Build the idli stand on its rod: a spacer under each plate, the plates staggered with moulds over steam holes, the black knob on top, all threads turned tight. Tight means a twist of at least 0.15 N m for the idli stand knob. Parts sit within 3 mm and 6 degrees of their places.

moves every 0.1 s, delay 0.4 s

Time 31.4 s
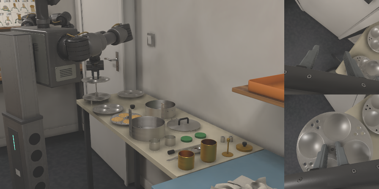C517 R419635782494590544599500512020e469556716 L386607834525591534581500441060e310545816

R500504500
hold
hold
R500500500
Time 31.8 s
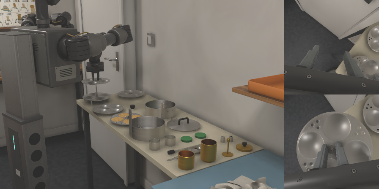C517 R419638782494590544599500512020e469558716 L386607834525591534581500441060e310545816

hold
R500501499
R500504499
R500510500e499505501
R500519500e497509503
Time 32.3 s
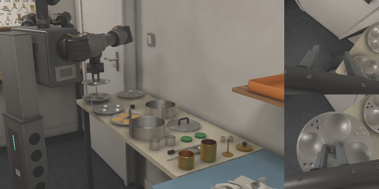C517 R419639783494590544599500512020e469559716 L386607834525591534581500441060e310545816

R500527500e498517502
R500529500
R501525500
R501518499
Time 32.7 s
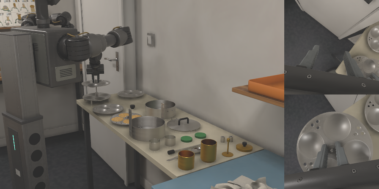C517 R419642783494590544599500512020e469560717 L386607834525591534581500441060e310545816

R500511499501501500516
hold
R500501499500500500500
hold
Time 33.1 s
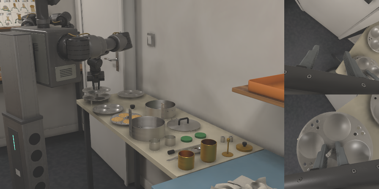C517 R419654783494590543599500512020e468568717 L386607834525591534581500441060e310545816

hold
hold
R501494497500500500506
R502487492500501500500
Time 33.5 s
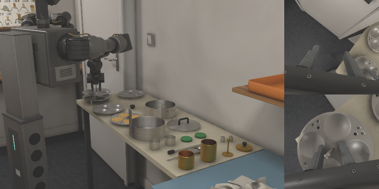C517 R419656782494589544599500512036e468570717 L386607834525591534581500441060e310545816

R508477484500503500500
R515471476500505500500
R526474469500507500500
R535481465500509500500
R542490464500511500500
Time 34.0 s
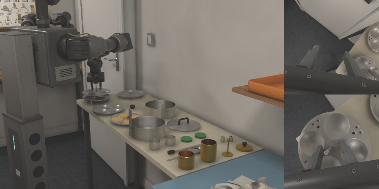C517 R419653781495590544599500511042e469568716 L386607834525591534581500441060e310545816

R545497465500512500500e531491473
R546500466499511499500
R546500465499511499500
R546500465500511500500
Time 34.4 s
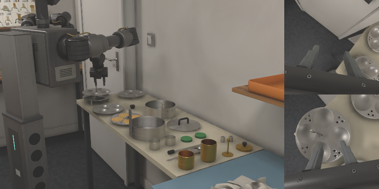C517 R429643769499589545600500501042e480560709 L386607834525591534581500441060e310545816

R545500465500511500500
R546501465500512500500
R545500465500512500500e524495459
R545500464500511500500
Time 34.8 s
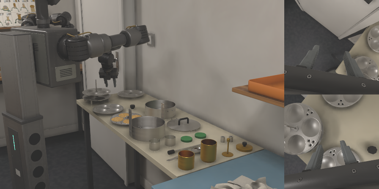C517 R448642753508589544599499484042e493557696 L386607834525591534581500441060e310545816

R544500464500511499500
R543500463499511499500
R543500463499511500500
R542500462500511500500e513500446
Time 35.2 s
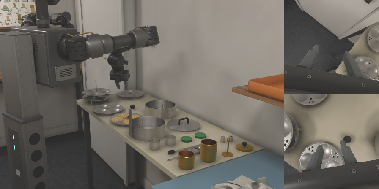C517 R468642738515589543595500468042e505556678 L386607834525591534581500441060e310545816

R541500462500511500500e509499448
R541499462500512499500
R541500461500512499500
R540500460500511500500
